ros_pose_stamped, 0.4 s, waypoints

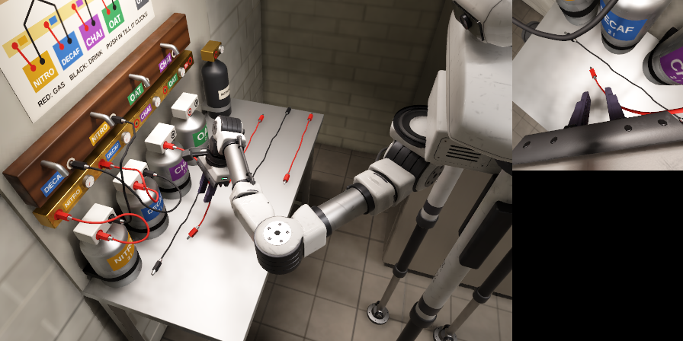R 753 58 146, 29 29 -91, 76 -65 3, 28. Base. Camera 357 671 987, 25 -64 -73, -95 -32 -4
pose: {position: {x: 0.7527, y: 0.0583, z: 0.1457}, orientation: {x: -0.888, y: -0.410, z: -0.195, w: 0.074}}
gripper: {position: 0.0276}
base: {forward: 0.0000, left: 0.0000, turn_left: 0.000}

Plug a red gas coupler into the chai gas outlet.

pose: {position: {x: 0.7761, y: 0.0974, z: 0.0656}, orientation: {x: -0.853, y: -0.495, z: -0.145, w: 0.075}}
